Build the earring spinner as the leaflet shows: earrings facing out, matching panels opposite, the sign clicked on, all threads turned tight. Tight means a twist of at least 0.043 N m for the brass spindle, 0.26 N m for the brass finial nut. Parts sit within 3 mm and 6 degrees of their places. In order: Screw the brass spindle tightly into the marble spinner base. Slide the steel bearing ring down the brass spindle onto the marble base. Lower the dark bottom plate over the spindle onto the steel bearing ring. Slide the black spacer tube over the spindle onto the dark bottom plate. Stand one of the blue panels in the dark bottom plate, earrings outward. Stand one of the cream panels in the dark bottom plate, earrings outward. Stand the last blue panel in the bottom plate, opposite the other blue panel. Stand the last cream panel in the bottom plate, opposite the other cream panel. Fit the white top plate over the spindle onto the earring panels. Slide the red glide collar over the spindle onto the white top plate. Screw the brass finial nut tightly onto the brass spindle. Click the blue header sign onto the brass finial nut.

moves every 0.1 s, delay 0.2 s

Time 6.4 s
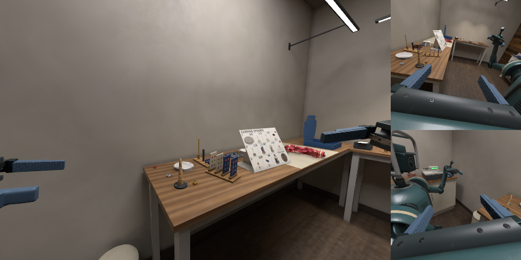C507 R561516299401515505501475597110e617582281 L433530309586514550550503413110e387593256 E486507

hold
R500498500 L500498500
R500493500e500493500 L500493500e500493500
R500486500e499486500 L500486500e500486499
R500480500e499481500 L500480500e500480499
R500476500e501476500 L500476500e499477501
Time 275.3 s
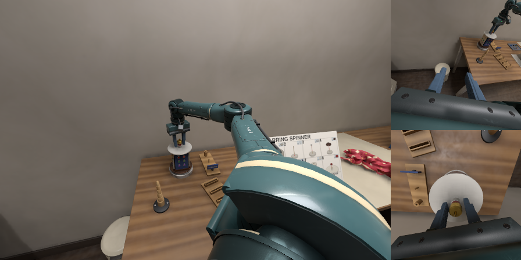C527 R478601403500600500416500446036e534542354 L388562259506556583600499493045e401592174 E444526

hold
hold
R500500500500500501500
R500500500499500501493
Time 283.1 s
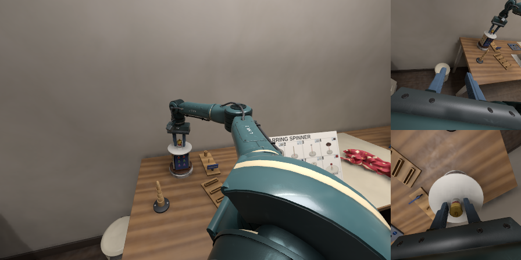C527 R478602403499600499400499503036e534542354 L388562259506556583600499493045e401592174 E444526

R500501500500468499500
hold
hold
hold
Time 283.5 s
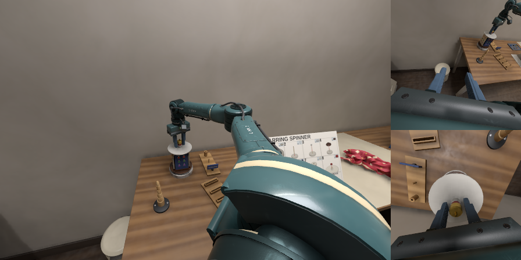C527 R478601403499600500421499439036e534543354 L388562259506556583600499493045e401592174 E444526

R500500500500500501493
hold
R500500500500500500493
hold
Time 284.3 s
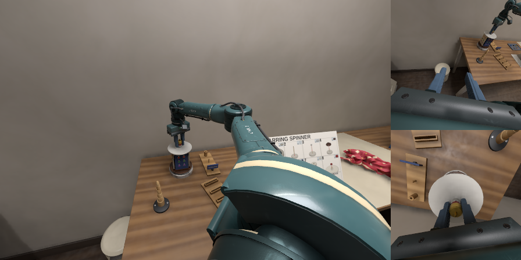C527 R478601403499600500422499438025e534543354 L388562259506556583600499493045e401592174 E444526

R500500500500512500500
R500500500500534500500
R500500500500550500500
R500500500500554500500e499497500
R500500500500555500500
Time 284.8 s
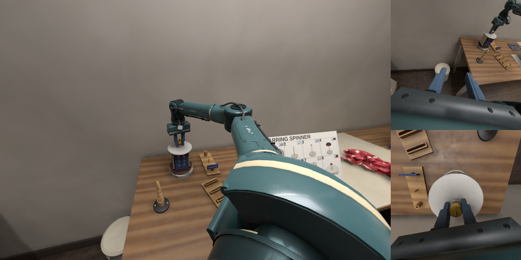C527 R478601403499600500405499467025e534543354 L388562259506556583600499493045e401592174 E444526

R500500500500555500500
R500500500500555500500
R500500500500555500500
R500500500500555500500e499497500
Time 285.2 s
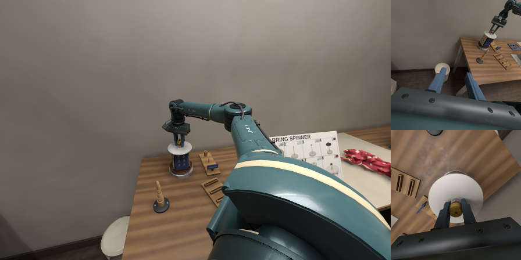C527 R478602403499600499412499548025e534542354 L388562259506556583600499493045e401592174 E444526

R500500500500554500500
R500500500500555500500
R500500500500555500500
R500500500500555500500
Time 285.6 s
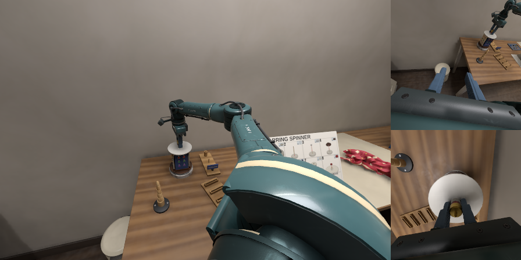C527 R478602403499600499475501597025e533542354 L388562259506556583600499493045e401592174 E444526

R500500500501555500500
R500500500501555500500e500497500
R500500500500555500500
R500500500500554500500
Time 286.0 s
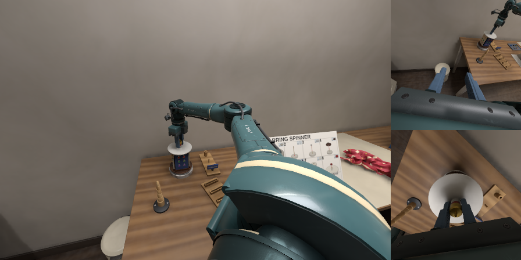C527 R478602403499600499555501584025e533542354 L388562259506556583600499493045e401592174 E444526

R500500500501554500500
R500500500501555500500
R500500500500555500500e500496499
R500500500500555500500
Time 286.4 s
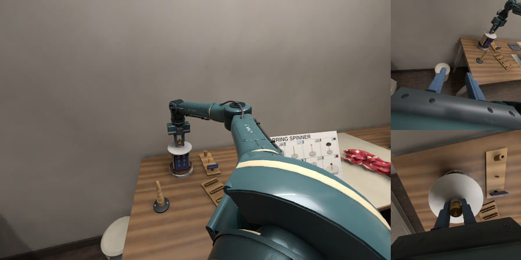C527 R478602403499600500600501506025e534541354 L388561259506556583600499493045e401592174 E444526

R500500500500555500500
R500500500500555500500
R500500500500555500500
R500500500500555500500
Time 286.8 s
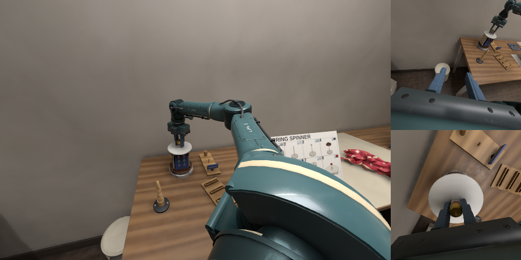C527 R478602403499600499579500438025e533540354 L388561259506556583600499493045e401592174 E444526

R500500500500555500500
R500500500500555500500e499497500
R500500500500555500500
R500500500500542500500
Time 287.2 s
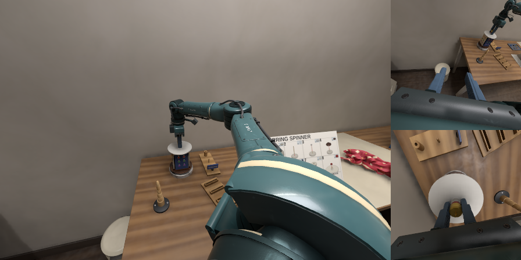C527 R478602403499600499507499400025e533541354 L388561259506556583600499493045e401592174 E444526

R500500500500520500500
hold
hold
R500500500500500500511
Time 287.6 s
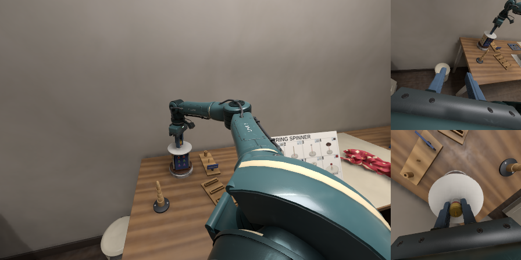C527 R478602403499600499460499408025e533540354 L388562259506556583600499493045e401592174 E444526

hold
hold
hold
R500500500500496500500
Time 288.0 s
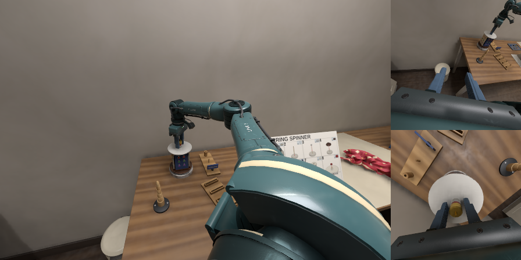C527 R478602403499600499460499408036e533540354 L388562259506556583600499493045e401592174 E444526

R500500500500477500500
R500500500500457500500
R500500500500448500500
R500500500500446500500e501498499
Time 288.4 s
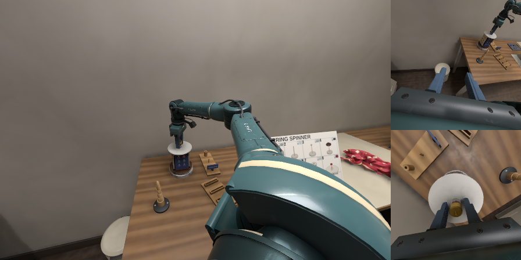C527 R477602403499600499483499402036e533540354 L388562259506556583600499493045e401592174 E444526

R500500500500445500500
R500500500500445500500
R500500500500445500500
R500500500500445500500
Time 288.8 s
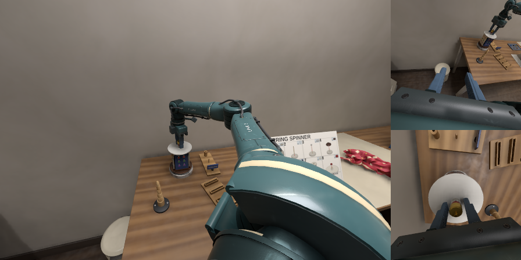C527 R477602403499600499560500420036e533540354 L388562259506556583600499493045e401592174 E444526

R500500500500446500500
R500500500500446500500
R500500500500445500500
R500500500500445500500e501498499
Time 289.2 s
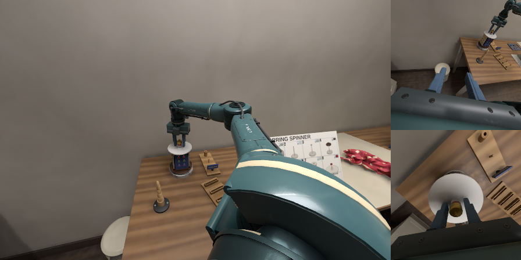C527 R478602403499600499599501490036e533541354 L388562259506556583600499493045e401592174 E444526

R500500500500445500500
R500500500500445500500
R500500500500446500500
R500500500500446500500
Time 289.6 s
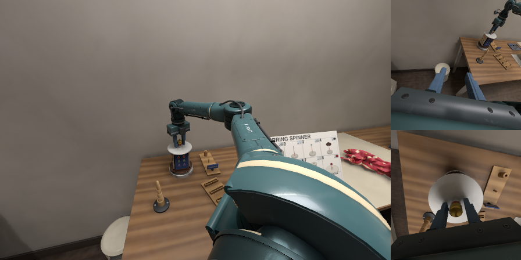C527 R478602403499600499575501567036e533541354 L388561259506556583600499493045e401592174 E444526

R500500500500445500500
R500500500500445500500
R500500500500446500500e500498500
R500500500500446500500
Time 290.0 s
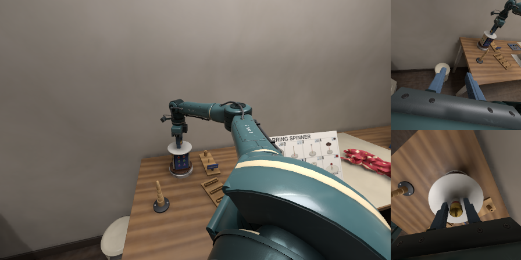C527 R478601403499600500502500600036e534542354 L388561259506556583600499493045e401592174 E444526

R499500500500445500500
R500501500500445500500
R500500500500446500500
R500500500500446499500
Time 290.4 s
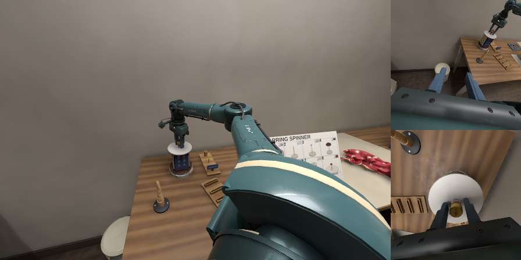C527 R478602403499600500421499561036e534542354 L388562259506556583600499493045e401592174 E444526

R500500500500445499500
R500500500500445500500e500498500
R500500500500445500500
R500499500500449500500
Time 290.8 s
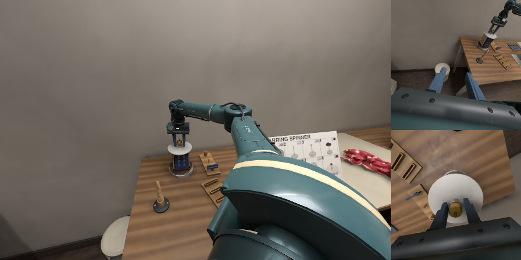C527 R478602403499600500401499484036e534543354 L388562259506556583600499493045e401592174 E444526

R500500500500469499500
R500500500500489500500
hold
hold
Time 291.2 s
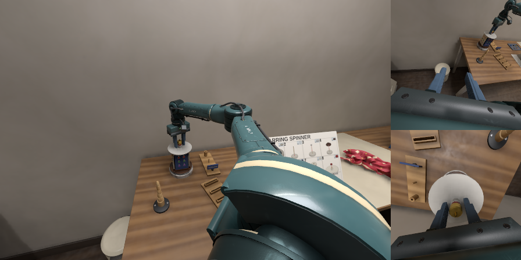C527 R478602403499600500420499439036e534543354 L388562259506556583600499493045e401592174 E444526

R500500500500501500493
hold
hold
R500500500500500500493
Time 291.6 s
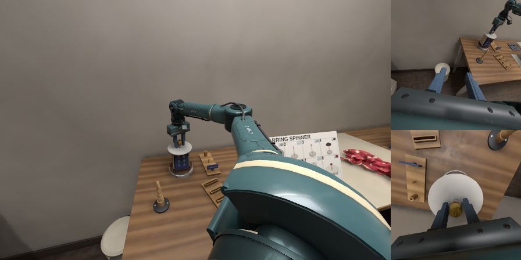C527 R478602403499600500421499439030e534543354 L388562259506556583600499493045e401592174 E444526

hold
R500500500500500500493
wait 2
R500500500500503500500
R500500500500522500500
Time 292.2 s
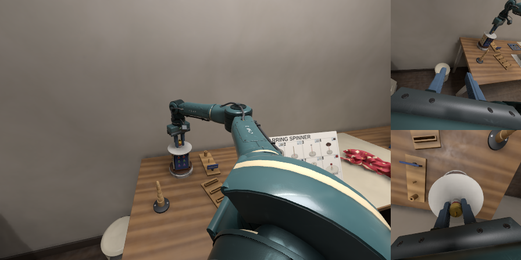C527 R478602403499600500420499439025e534543354 L388562259506556583600499493045e401592174 E444526

R500500500500544500500
R500500500500553500500
R500500500500554500500e499498500
R500500500500555500500
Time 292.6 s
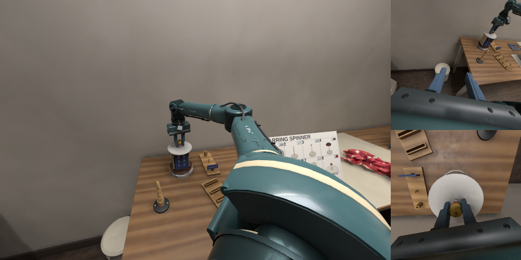C527 R478602403499600500402499479025e534543354 L388562259506556583600499493045e401592174 E444526

R500500500500555500500
R500500500500554500500
R500500500500554500500e499498500
R500500500500555500500
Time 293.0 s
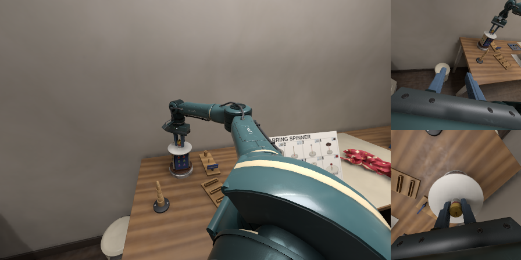C527 R478602403499600500413500549025e534543354 L388562259506556583600499493045e401592174 E444526

R500500500500555500500
R500500500500555500500
R500500500500555500500e500496499
R500500500500555500500
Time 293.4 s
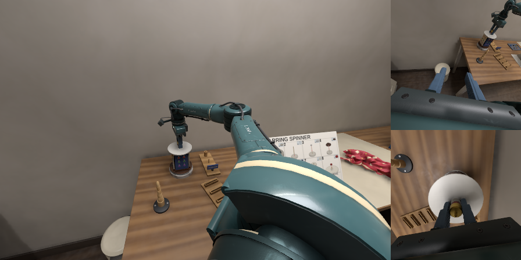C527 R478602403499600499476501597025e533543354 L388562259506556583600499493045e401593174 E444526

R500500500501554500500
R500500500501554500500
R500500500500555500500
R500500500500555500500
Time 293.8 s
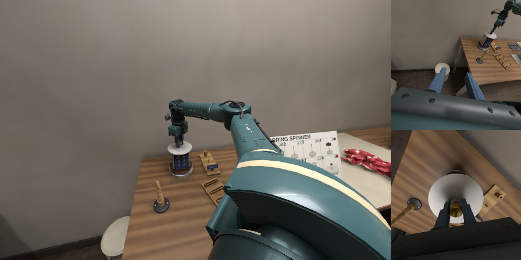C527 R478602403499600499555501583025e533541354 L388562259506556583600499493045e401592174 E444526

R500500500501555500500
R500500500501555500500e500497500
R500500500500554500500
R500500500500554500500
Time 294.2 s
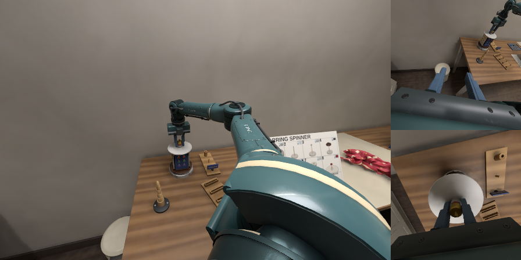C527 R478602403499600499599501515025e533542354 L388562259506556583600499493045e401592174 E444526

R500500500500555500500
R500500500500555500500
R500500500500555500500e499497500
R500500500500555500500
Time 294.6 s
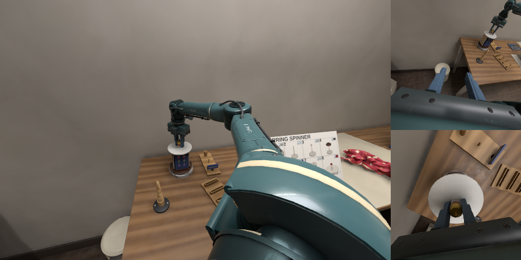C527 R478602403499600499579500438025e533541354 L388562259506556583600499493045e401592174 E444526

R500500500500555500500
R500500500500554500500
R500500500501551500500
R500500500501532500500
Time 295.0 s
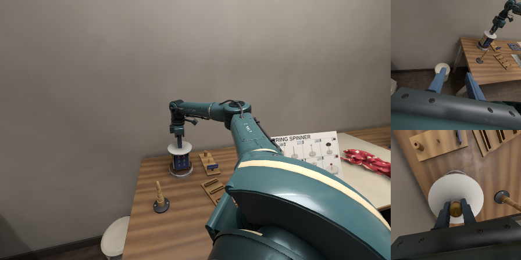C527 R478602403499600499497499400025e533540354 L388562259506556583600499493045e401593174 E444526

R500500500500511500500
hold
hold
R500500500500500500511
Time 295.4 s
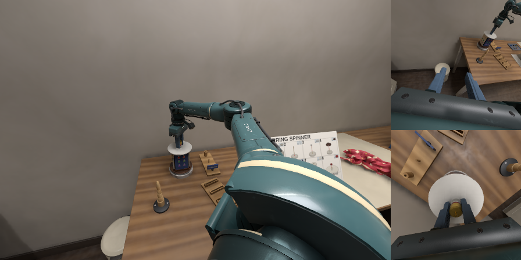C527 R478602403499600499460499408025e533541354 L388562259506556583600499493045e401593174 E444526

hold
hold
hold
R500500500500487500500
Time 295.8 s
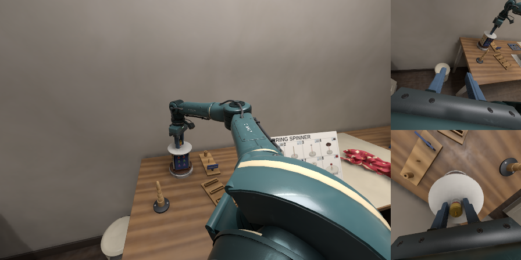C527 R478602403499600499460499409036e533541354 L388562259506556583600499493045e401593174 E444526

R500500500500465500500e501498499
R500501500500451500500
R499500500500446500500
R500500500500445500500
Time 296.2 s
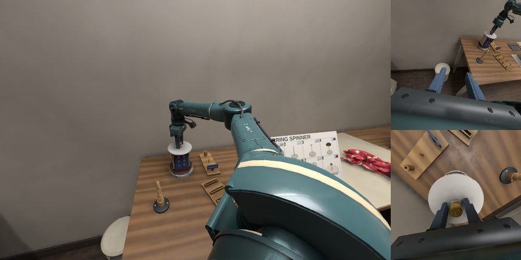C527 R478602403499600499483499401036e533540354 L388562259506556583600499493045e401592174 E444526

R500500500500446500500
R500500500500446500500
R500500500500445500500e501498499
R500500500500445500500
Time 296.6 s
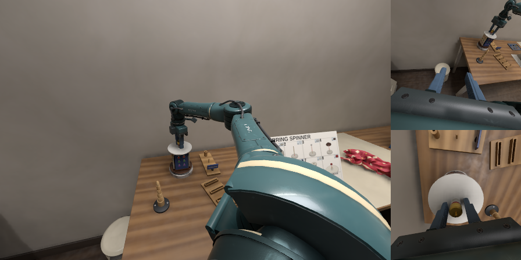C527 R477602403499600499560500420036e533541354 L388562259506556583600499493045e401592174 E444526

R500500500500445500500
R500500500500445500500
R500500500500446500500
R500500500500446500500
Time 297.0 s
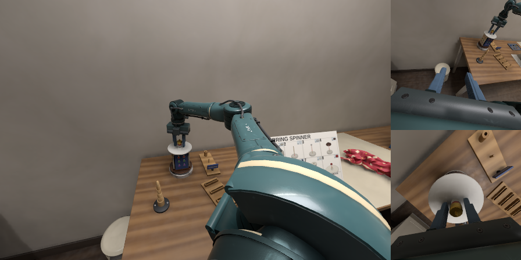C527 R477602403499600499600501490036e533541354 L388561259506556583600499493045e401592174 E444526

R500500500500445500500
R500500500500445500500
R500500500500445500500e501498499
R500501500500446500500
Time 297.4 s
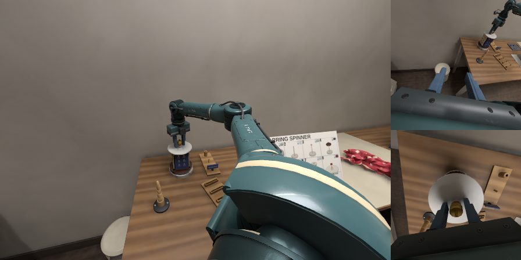C527 R478602403499600499575501567036e534542354 L388561259506556583600499493045e401592174 E444526

R500500500500446500500
R500500500500445500500
R500500501500445500500
R500500500500445500500
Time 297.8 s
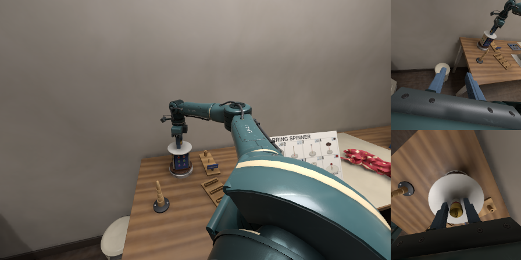C527 R478602403499600499502501600036e534542354 L388561259506556583600499493045e401592174 E444526

R500500500500445500500e500499500
R500500500500445500500
R500500500500446500500
R500500500500446500500
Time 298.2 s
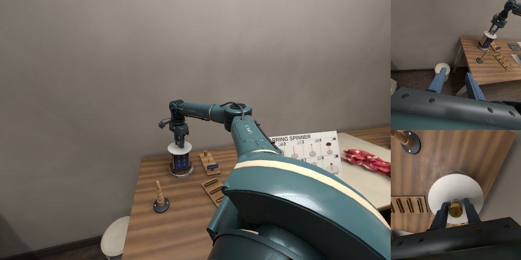C527 R478602403499600499427500569036e534542354 L388561259506556583600499493045e401592174 E444526

R500500500500445500500
R500500500500445499500
R500500500500445499500e498498500
R500500500500458500500
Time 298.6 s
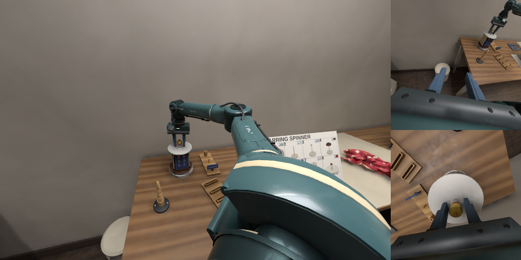C527 R478602403499600499400499493036e534543354 L388562259506556583600499493045e401592174 E444526

R500500500500480500500
R500500500500495500500
hold
R500500500
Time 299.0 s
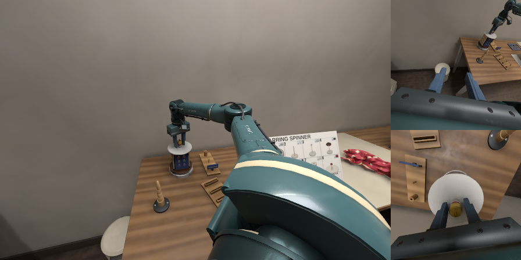C527 R478602403499600500421499439036e534542354 L388561259506556583600499493045e401592174 E444526

R500500500500500500464
hold
hold
hold
hold
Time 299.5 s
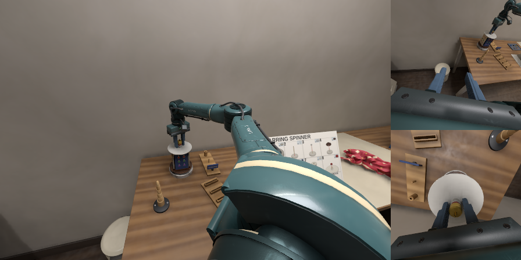C527 R478602403499600500421499438026e534543354 L388561259506556583600499493045e401592174 E444526

hold
R500500500500512500500
R500500500500533500500
R500501500500548500500
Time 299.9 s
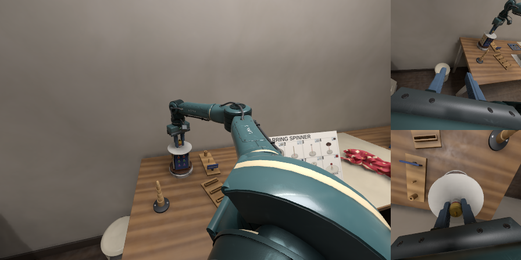C527 R478602403499600500420499440025e534543354 L388561259506556583600499493045e401592174 E444526

R500501500500553500500
R500501500500553500500
R500501500500553500500e499496500
R500501500500553500500
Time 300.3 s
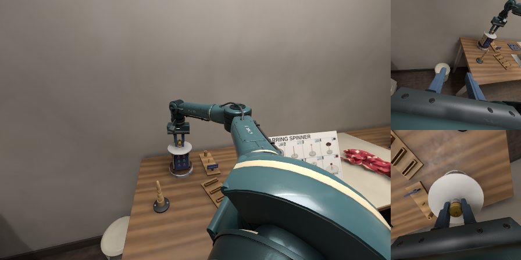C527 R478602404499600499400499507025e534543354 L388561259506556583600499493045e401592175 E444526

R500501500500553500500
R500501500500553500500
R500501500500553500500
R500501500500553500500
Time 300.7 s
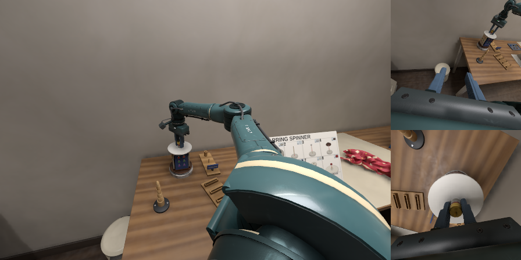C527 R478602404499600499435500576025e533542354 L388562259506556583600499493045e401592174 E444526

R500502500500553500500
R500502500500553500500e499496500
R500502500500553500500
R500502500500553500500
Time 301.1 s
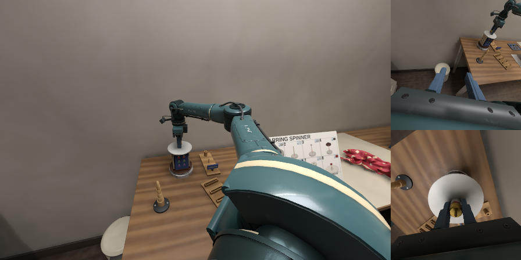C527 R478602404499600499509501600025e533542354 L388562259506556583600499493045e401592175 E444526

R500502500500553500500
R500502500500553500500
R500502500500553500500
R500502500500553500500
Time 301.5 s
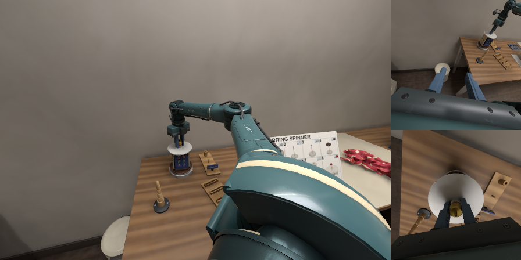C527 R478602403499600499578501562025e533541354 L388562259506556583600499493045e401593174 E444526

R500502500500553500500
R500503500500553500500
R500503500500553500500e499496500
R500503500500553500500
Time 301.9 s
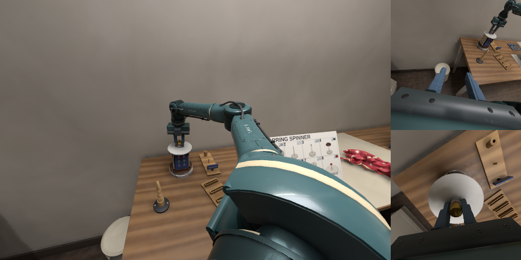C527 R477602403499600499599501487025e533542354 L388562259506556583600499493045e401593174 E444526

R500503500500553500500
R500503500500553500500
R501503501500553500500
R501503501500543500500
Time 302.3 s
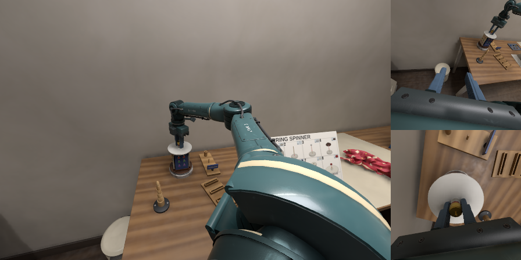C527 R477602403499600500561501421025e533541354 L388562259506556583600499493045e401593174 E444526

R501503500500522500500
hold
hold
R501502500500516500500
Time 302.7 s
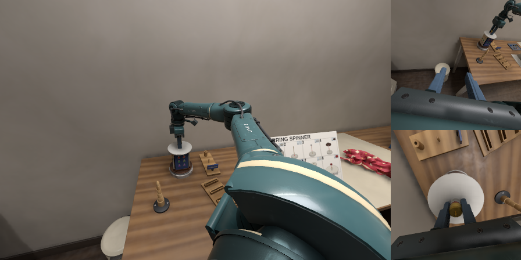C527 R477603403499600500518500402025e533541354 L388562259506556583600499493045e401593174 E444526

R501502500500530500500
R501502500499535500500
R501502500500533500500
R500502500500522500500
